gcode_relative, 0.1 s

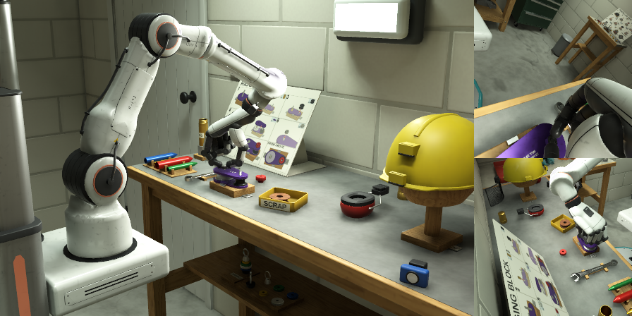R 541 107 60, 0 0 -100, -49 87 0, 1, tips 25 50 154, 26 82 157, 9 62 91, -14 58 82, -30 58 74. Base. Camera -511 -1127 533, 64 72 -26, 74 -67 -1

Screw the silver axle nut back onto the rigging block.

G91 G1 X0.4 Y-0.5 Z-0.2 A-0.2 B-0.2 C-10.6 S0.1
M100 (middle) 0.0 1.4 -0.7
M100 (ring) -0.1 0.2 -0.9
